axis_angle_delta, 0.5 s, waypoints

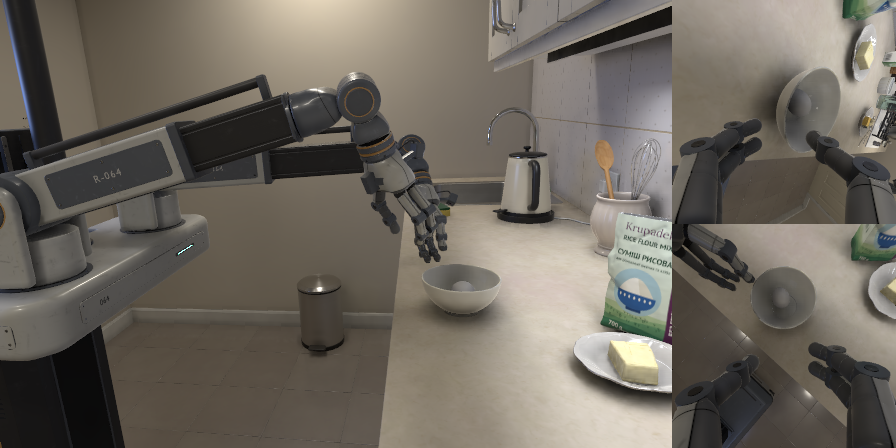R 663 -39 189, 28 28 -92, 70 -72 0, 53, tips 0 -36 146, 12 35 147, -12 35 147. L 718 139 96, 22 -57 -79, 30 -73 61, 48, tips 0 33 145, 12 -32 146, -12 -32 146. Camera 680 -808 399, -18 95 -24, 98 17 -6

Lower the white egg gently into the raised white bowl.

right position: 0.0 0.0 0.0; rotation: -0.13 -0.44 0.89 1.0; gripper: 5.4; thumb: 0.0 0.0 0.0; index: 0.0 0.1 0.0; middle: 0.0 0.1 0.0
left position: -3.9 3.5 6.3; rotation: 0.93 0.37 0.01 10.5; gripper: 4.7; thumb: 0.0 0.0 0.0; index: 0.0 0.0 0.0; middle: 0.0 0.0 0.0
